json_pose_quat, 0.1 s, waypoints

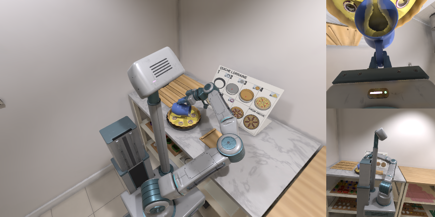R -277 446 152, -73 -41 -54, 49 -87 0, 13. Base. Camera 358 -87 820, -64 40 -65, 60 79 -10
{"arm": {"position": [-0.277, 0.446, 0.152], "rotation": [0.120, 0.850, 0.222, -0.462], "gripper": 0.013}, "base": [0.000, 0.000, 0.000]}

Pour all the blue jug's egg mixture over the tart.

{"arm": {"position": [-0.277, 0.447, 0.153], "rotation": [0.120, 0.851, 0.222, -0.461], "gripper": 0.000}}
